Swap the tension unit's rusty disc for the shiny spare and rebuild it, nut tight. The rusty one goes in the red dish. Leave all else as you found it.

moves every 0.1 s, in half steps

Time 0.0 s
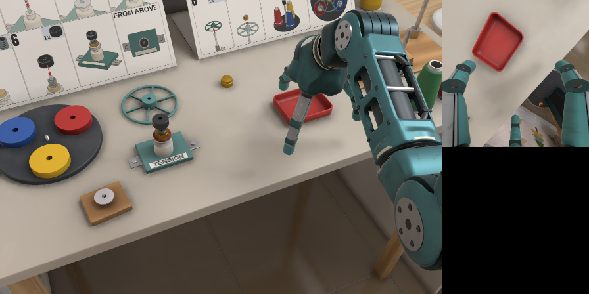C548 R544643398503599511549508413148t500416653i573542653m427542653e561595312

hold
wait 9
R500494500
R500482500e500482500
R500470500e500468500
R500468500e500464500
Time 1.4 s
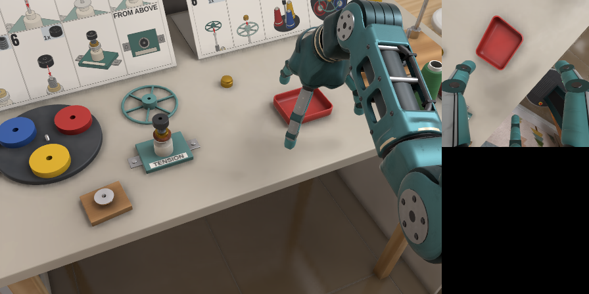C548 R544639399503599511549508413148t500416653i573542653m427542653e561591312

R500480500e500478500
hold
R500500500
hold
hold
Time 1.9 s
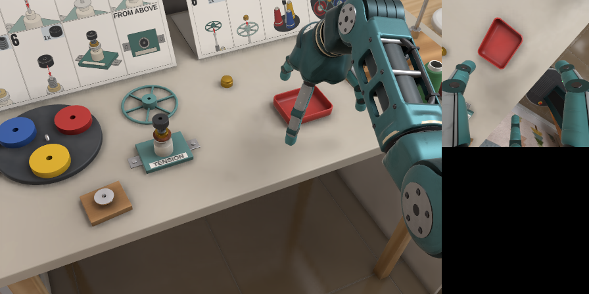C548 R544637399503599511549508413148t500416653i573542653m427542653e561589312

R481496492506492502500t500503500i497498500m503498500
R458494485512482505500t500509500i493496500m507496500
R431492476519470508500t500512500i490494500m510494500
R412490474524462509500t500510500i490495500m509495500
R405488473519458505500t500508500i491495500m509495500
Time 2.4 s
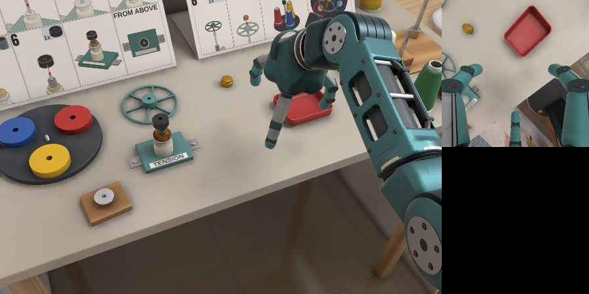C548 R529635394494597525566522428126t500429653i562536653m438536653e560590305

R408488475512456502500t500505500i491495500m509495500
R426490482506464500500t500505500i491495500m509495500
R449496489501474498500t500506500i491495500m509495500
R474498494501486498500t500507500i491495500m509495500
R491498498t500508500i490494500m510494500
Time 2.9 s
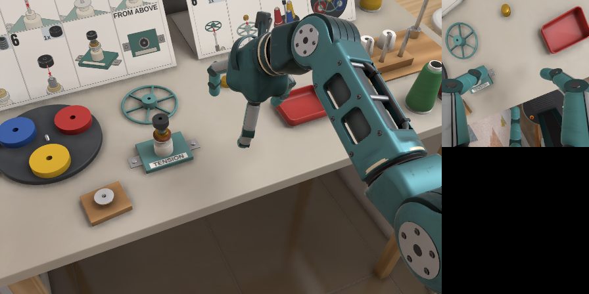C548 R515634391490596527582524447100t500438653i549528653m451528653e558590304

Rt500508500i490494500m510494500
Rt500508500i490494498m510494498
Rt500508500i490494493m510494493
Rt500508499i490494488m510494488
Rt500509499i489494486m511494486
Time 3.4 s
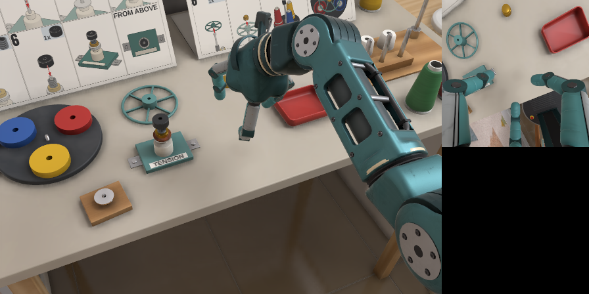C548 R515633390489596527582524447070t500449653i534520647m466520647e558590304

Rt500512493i490494490m510494490
Rt500512490i492496495m508495495 B505500500
Rt500511487i498499498m503498498 B514500500
Rt500512489i498499499m502499499 B522500500
Rt500510494 B520500500
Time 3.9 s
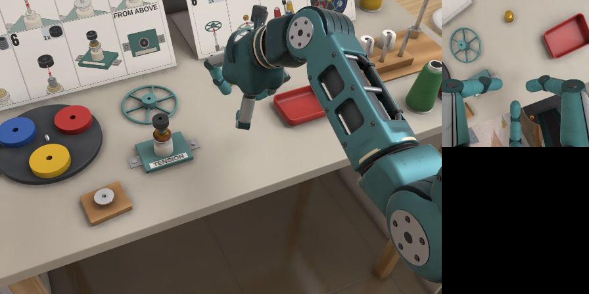C548 R513633394489596527581524447043t500467639i524514636m476514636e556590309

Rt500504501i495497498m505497498
Rt500492506i499500500m501500500
Rt500497500
Rt500502497
Rt500505495i495497498m505497498
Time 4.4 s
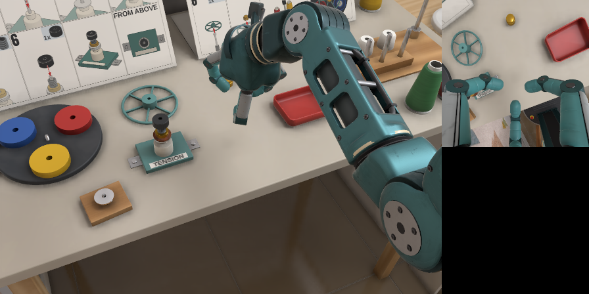C548 R512633396489596527581524447038t500470638i523513636m477513636e555590311

Rt500499498i500500501m500500501
Rt500503499i501500500m499500500
hold
hold
hold
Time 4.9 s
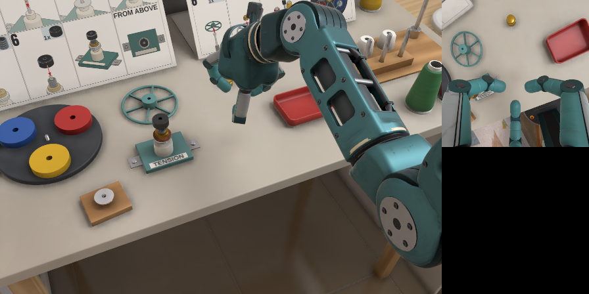C548 R512633397489596527581524447036t500474636i523513636m477513636e555590311

R480494493500492500500
R452494491497482497500
R419494487484480484500
R399492481472482471500
R389490477463486464500
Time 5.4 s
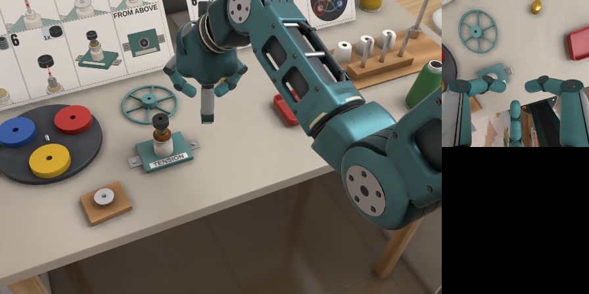C548 R495632393499599513590506457036t500474636i523513636m477513636e548587320

R396492475461490465500
R417494480469494472500
R445496485477498481500
R472496493488500490500
hold
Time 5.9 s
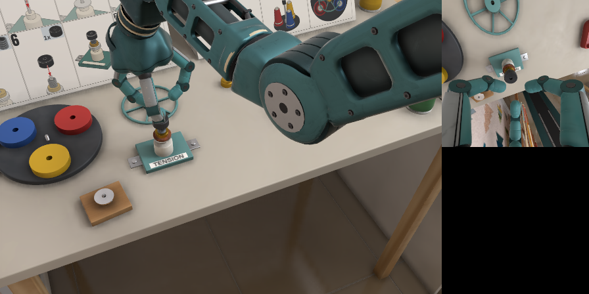C548 R480631389519598492590479462036t500474636i523513636m477513636e527574336

hold
hold
R497516503
R495534506500498500500
R495542506
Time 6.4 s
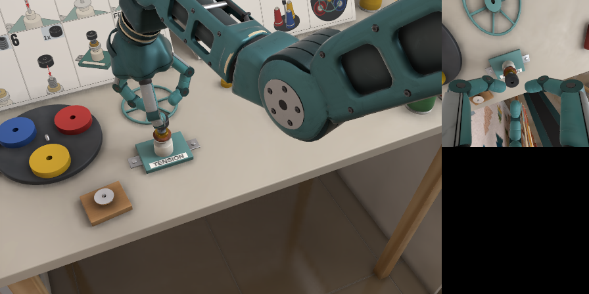C548 R479635389519598492590479462036t500474636i523513636m477513636e527573336

R496542505
R499538502500500500500
R500530500
R500516500
hold
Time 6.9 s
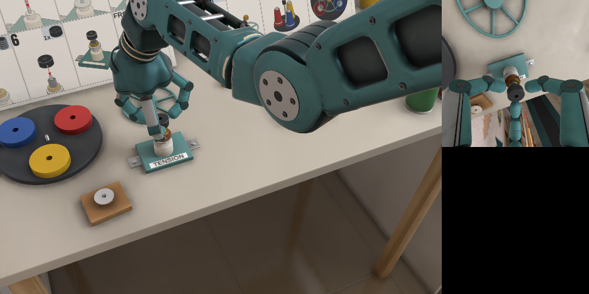C548 R479642390519598492590479463036t500474636i523513636m477513636e526572338

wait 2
Rt500504500i496498500m504498500
hold
Rt500504500
Rt500503500i496498500m504498500
Rt500503500i496498500m504498500
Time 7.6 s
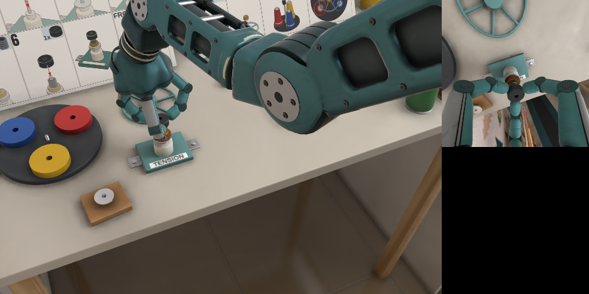C548 R479642390519598492590479463026t500479636i519511636m482511636e526572338

Rt500503500i496498500m504498500
Rt500501499i497498498m503498498
Rt500507495i489493492m511494492
Rt500513491i482489485m518490485
Rt500515490i480488483m520489483
R500498500500474500500t500512492i482490486m517490486
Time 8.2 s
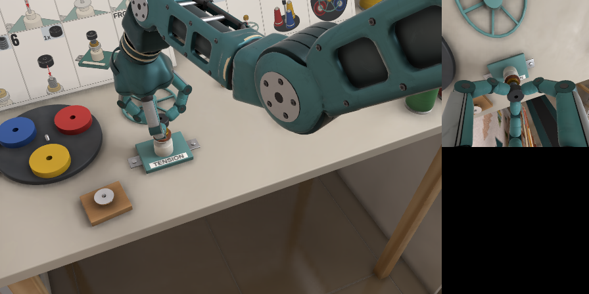C548 R479643389519598492591479464021t500481635i517510635m484509635e526572338

R500498500500426497500t500508495i486492491m513492491
R500498500500388497500
R500498500498376499500t500509495i485491490m514492490
R500498500499374502500t500511494i483490487m516491488
R500498500499374502500t500512492i481489485m518490486
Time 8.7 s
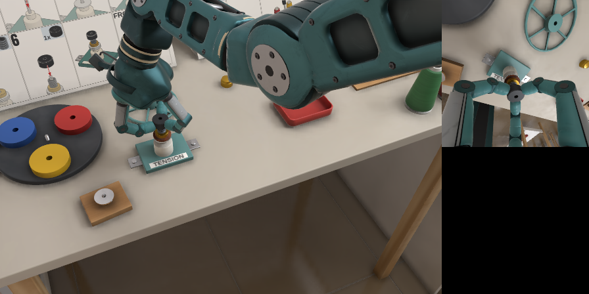C548 R479643390518598513580478556021t500481635i517510636m484509635e524568342

R500498500500374500500t500513492i481489484m519489485
R498498499500374500500
R498498499498374499500
R498498499498376499500
R498498499500376500500
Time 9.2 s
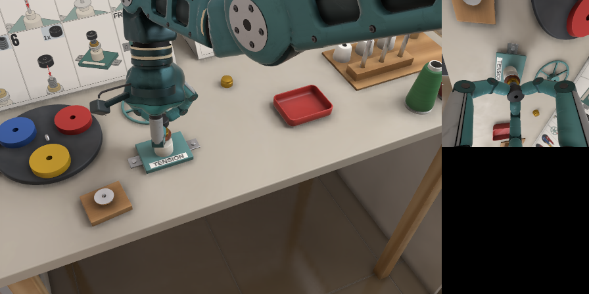C548 R479643390496598521485479597021t500481635i517510635m484509635e518559348

R498498499500374500500
R498498499501374498500
R498498499501374498500
R498498499503374500500
R498498499502374501500
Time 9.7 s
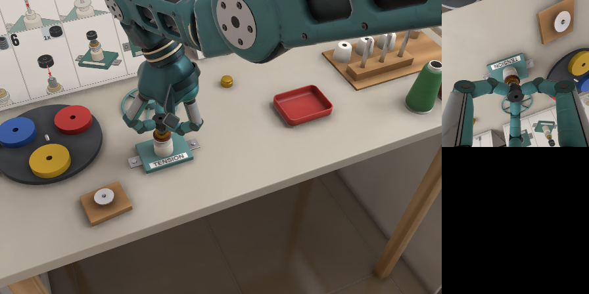C548 R478642390479598506407478529021t500481635i516510635m484509635e515558347

R498498499503374500500
R498498499503372500500
R498500499503372500500
R498500499502374501500
R500498497502374501500
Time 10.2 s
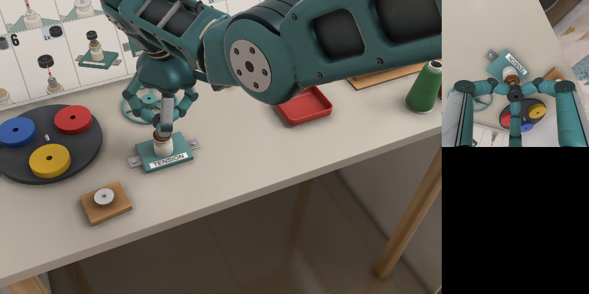C548 R478642389486597483434478429021t500481635i516509635m484509635e518565341

R500498497502374501500
R500500497503374503500
R500500497502374504500
R498498499502400504500
R500498500502448501500
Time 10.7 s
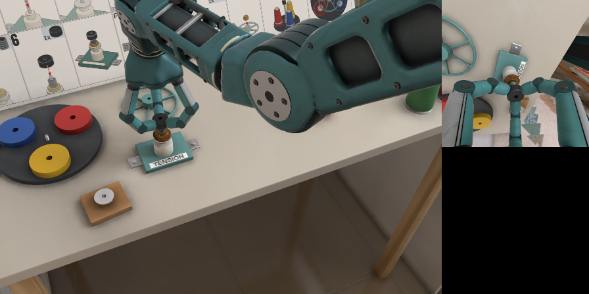C548 R479642389506597478523477405021t500481635i516509635m484509635e523571337

hold
hold
R498498499500502503500t500509495i485491489m515491489
R498498499500504503500t500503499i494497497m506497497
R500500500502508501500t500499500i500500501m500500501
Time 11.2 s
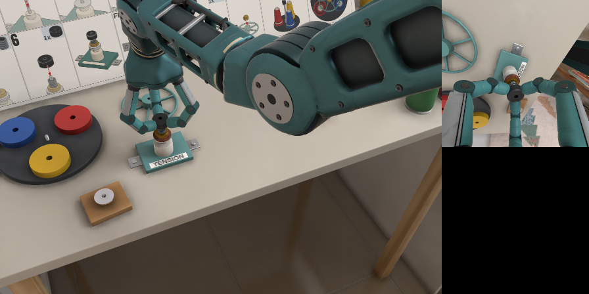C548 R479642389505598479524478405022t500480635i517510636m484510636e524572337

R500500500500520500500t500499500i501500500m499500500
R500500497500558500500t500498499i501501499m499501499
R500502497500598500500t500498499i501501499m498501499
R500502500500620500500t500496499i503502499m497502499
R502500501500624500500
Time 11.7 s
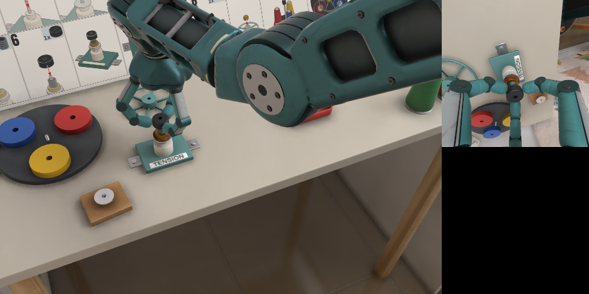C548 R478643389492598479466478408028t500477635i519511636m481511635e522570338

R500498500500624500500m498501500
R499498502500624500500t500500501i502501501m498501501
R499500502498624499500
R499500502498624499500t500500502
R499498502500624500500
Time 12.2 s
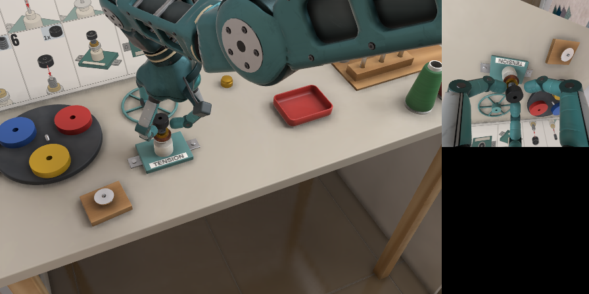C548 R478643389478598500402478500034t500475636i522513636m478512636e516562343

R502498501500624500500
R503498500498624499500
R503498500498624499500
R502500501500624500500
R500500503500624500500
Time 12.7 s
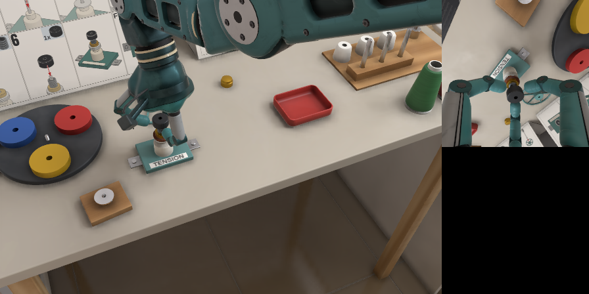C548 R478642390490598520456478587034t500475637i522513636m478512636e516557348

R502500501500624500500
R502500501499624502500
R501500498499624502500
R500500500500624500500
R503500500500624500500
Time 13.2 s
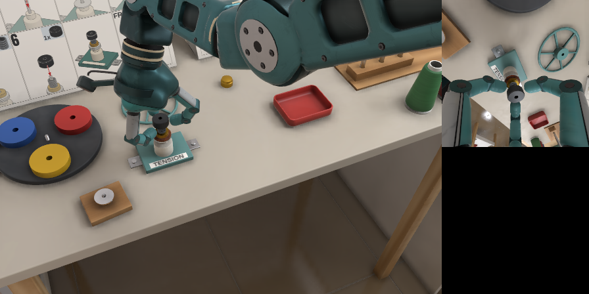C548 R479642390514598517558478578034t500475637i522513636m478512636e521564345

R503500500500622500500
R501500498502624501500
R500502500502624501500
R501502498502624501500
R500500500500616500500
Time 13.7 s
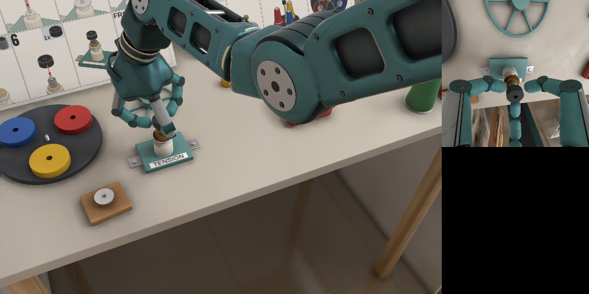C548 R479642390522598498597478494034t500475637i522513636m478512636e525571339

R498500499500574500500
R497500500502530501500
hold
hold
Rt500503500i498499500m502499500
Rt500505500i496498500m504498500
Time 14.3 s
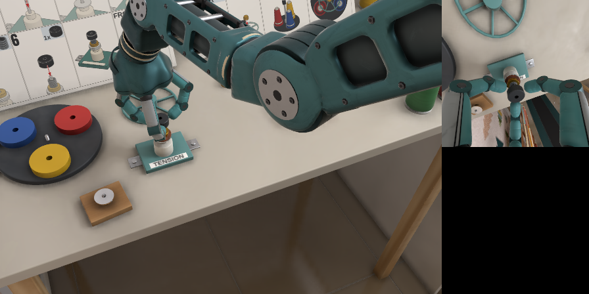C548 R479642390520598492590479462033t500475637i522513636m479512636e526572338

Rt500505500
Rt500504500i496498500m504498500
Rt500499500i498499500m504498500
Rt500500499i498499499m502499499
Rt500504497i493496496m506496496
Rt500507496i491494494m508495494
R500500500500492500500
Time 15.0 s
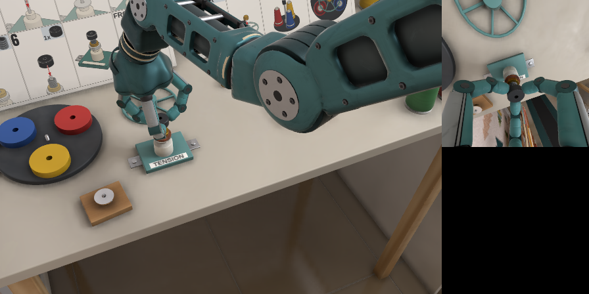C548 R479643389520598492590478462024t500480636i518510636m483510636e526572338

R501498498498450499500t500506497m508495495
R501496498498404499500i491495495
R501496498498380499500t500506497i491494494m509495495
R501496498500376500500t500507496i489493493m510494494
R501496498499374502500t500508495i488493492m511493492
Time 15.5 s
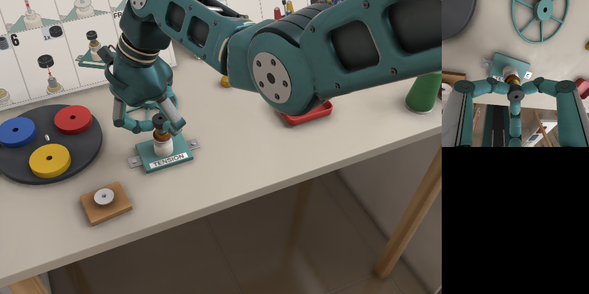C548 R479642390521597508590477536023t500480636i517510636m484509636e524569341

R501496498499372502500t500509495i487492491
R500498500499374502500i488492491m511493492
R498496499500374500500
R498496499498374499500
R498496499498374499500
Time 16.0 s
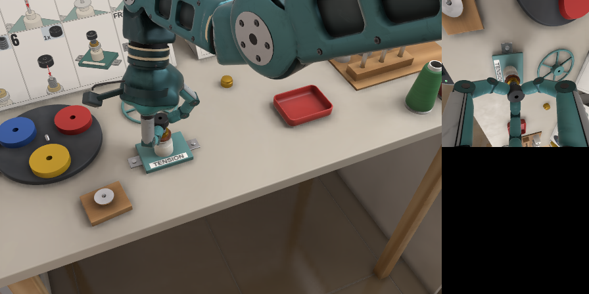C548 R479642390504598522517478596022t500481636i517510636m484509636e519561347

R498496499500374500500
R498496499500374500500
R500496497501374498500
R498496499501374498500
R498498499500374500500
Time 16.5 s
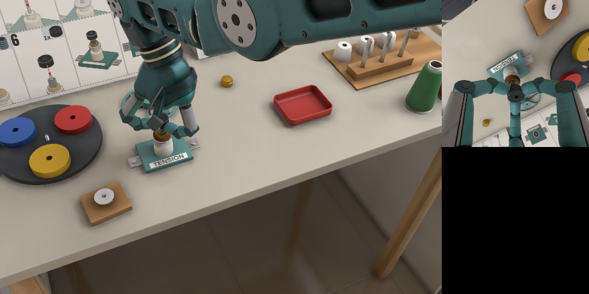C548 R478642390481598510415479548022t500481636i517510636m483510636e515558347

R498498499502374501500
R500498497502374501500
R500496497503374500500
R500498497502372501500t500508496i488492492m512492491
R500498497502372501500
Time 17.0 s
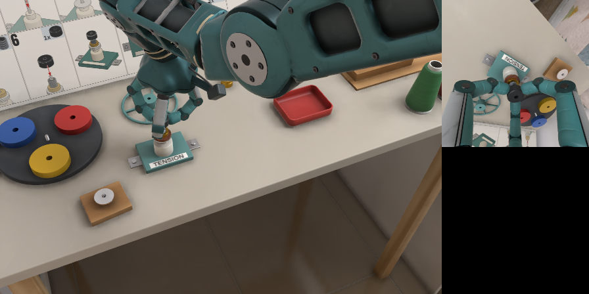C548 R478642389483598486419478445022t500481636i517510636m483510636e518565341

R500496497502374501500
R500498497503374503500
R500498497500374503500
R500498497500382503500
R500498497502422504500
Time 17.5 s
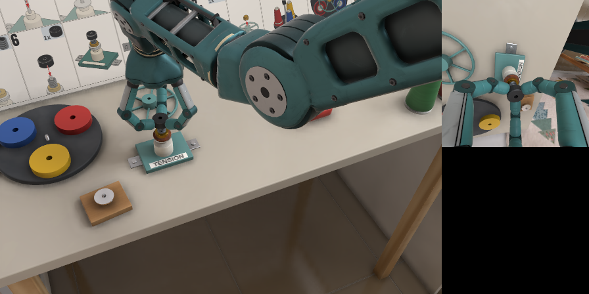C548 R479642389505597477512477404022t500480636i517510636m483510636e523571337

Ri488492491m512492491
hold
hold
Rt500504498i494496496m506496496
R500498497502506501500t500499500i499500500m501500500
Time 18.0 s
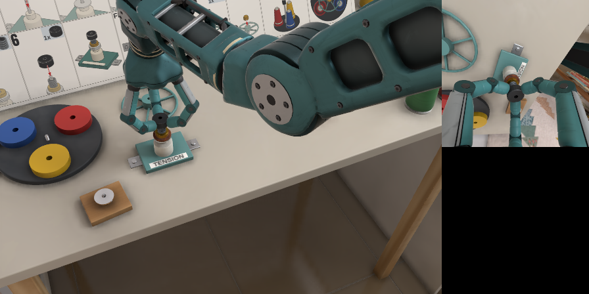C548 R479642389507598479526478406023t500480636i517510637m483510636e524572336

R500498497502510501500i501500500m499500500
R500498497500520500500t500499500i501501500m499501500
R501500498499558502500t500498499i502501499m498501499
R501500498500600503500t500498499i502501499m498501499
R500500500502622501500t500496500i504502500m496502500
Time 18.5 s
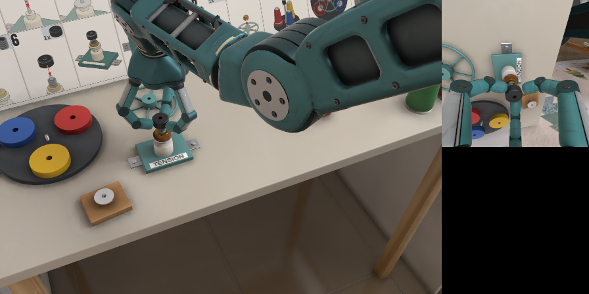C548 R479642389495597478477478405029t500476636i519511636m481511636e523571337

R497500500501624498500t500496500
R497500503501624498500t500498500
R499500502501624498500
R499500502500624500500t500501500
R500498500500624500500
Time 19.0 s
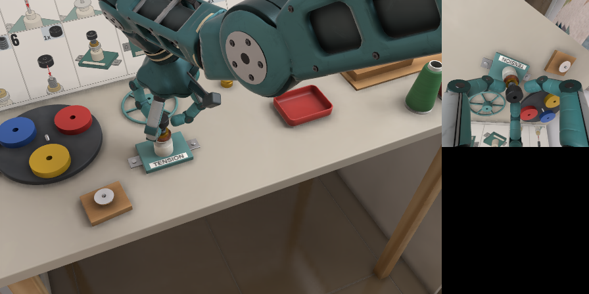C548 R478642389479598495405478479035t500474636i522513637m478513637e517564342

R500498500500622500500
R502498501500624500500
R502500501500624500500
R502500501500624500500
R499498502500624500500
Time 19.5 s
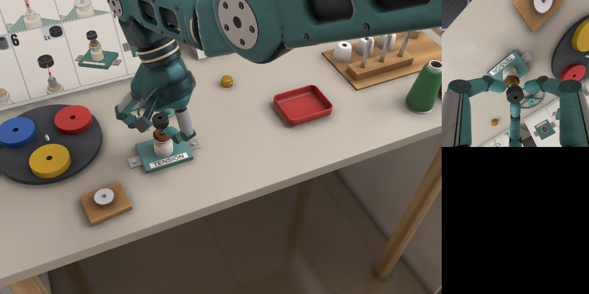C548 R478642390486598517438478575035t500474636i522513637m478513637e516558347

R502500501500624500500
R502500501500624500500
R503500500499622502500
R502500501499622502500
R503500500500624500500
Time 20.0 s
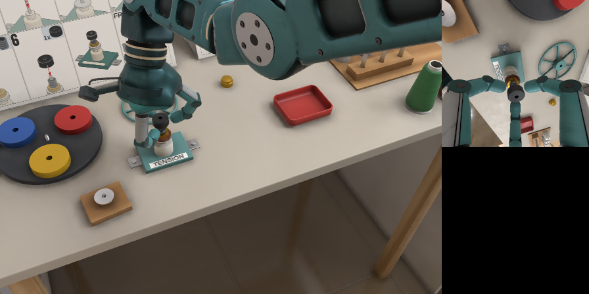C548 R479642390509598520539478590035t500474636i522513637m478513637e520562346

R500500500500624500500
R500500500502624501500
R500500500502624501500
R501500498500624500500
R501502498500624500500
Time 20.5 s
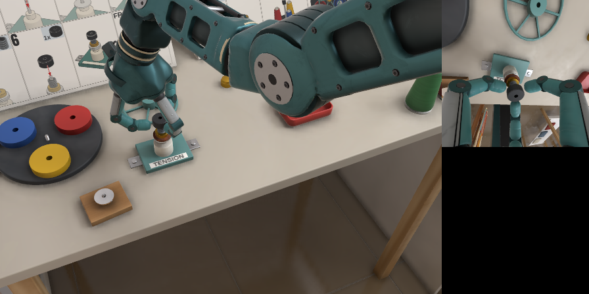C548 R479642390522597500597478505035t500474636i522513637m478513637e525569341

R500500500502616501500
R498500499502574501500
R498500499502528501500
hold
R501500498501500498500
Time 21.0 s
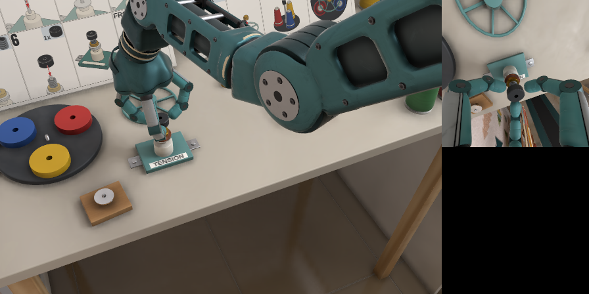C548 R479642389520598492590478463035t500474636i522513637m478513637e526572338

hold
R500500500
hold
Rt500503500i497498500m503499500
Rt500505500i495497500m504497500
Rt500505500
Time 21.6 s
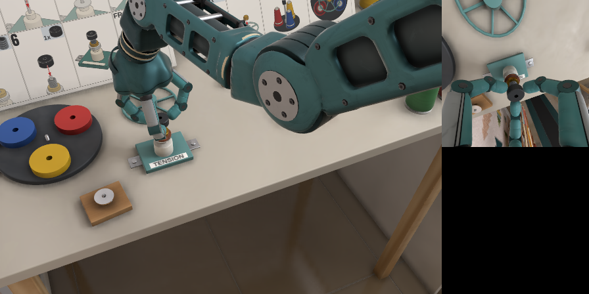C548 R479642389521598492590478463028t500477636i519511637m481511637e526572338

Rt500504500i495497500m504497500
Rt500501500i500500499m504497500
Rt500498500i500500499m502499500
Rt500502498i494497496m505497497
Rt500506496i489494494m508496494
R500500500500492500500t500505497i491495495m507496495
